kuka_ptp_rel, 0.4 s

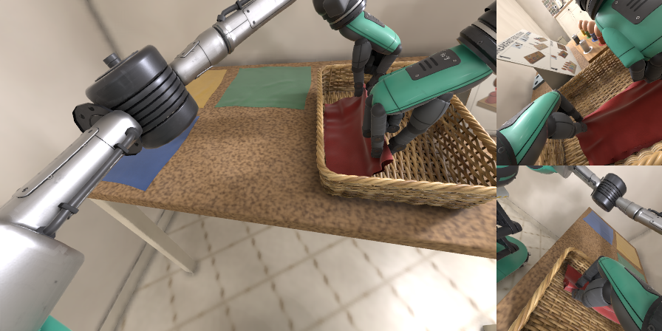R joints 119 44 -86 101 122 -71 -43, 509 -49 862, -1 0 -100, -14 99 0, 0, tips 15 39 125, 16 52 126, 6 45 63, -10 43 56, -22 41 51. L joints 112 11 -71 48 104 -78 -45, 681 -21 866, 0 0 -100, -14 99 0, 0, tips 15 -40 126, 16 -54 126, 7 -45 63, -10 -43 56, -22 -42 51. Torso joints 83. Base. Head 22 28. Camera 242 34 1097, 59 33 -73, 35 -93 -14

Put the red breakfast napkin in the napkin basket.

R: PTP_REL {A1 -2.91, A2 5.27, A3 -0.64, A4 0.74, A5 1.32, A6 0.82, A7 -5.96}
L: PTP_REL {A1 -0.19, A2 -7.13, A3 -1.59, A4 -7.67, A5 -1.90, A6 1.27, A7 -1.06}
SET_torso({t1 0.9})
